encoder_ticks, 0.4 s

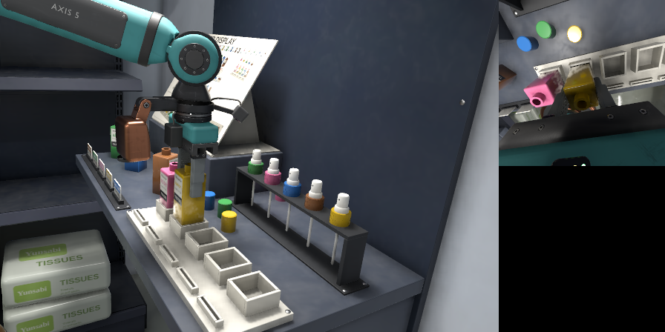R joints 3 2 104 0 74 154, 666 -31 904, 0 1 -100, 38 -92 -1, 44. Camera 650 -708 1165, 17 94 -31, 99 -15 9
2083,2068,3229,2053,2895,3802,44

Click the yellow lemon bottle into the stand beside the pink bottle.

2083,2074,3253,2053,2864,3802,34
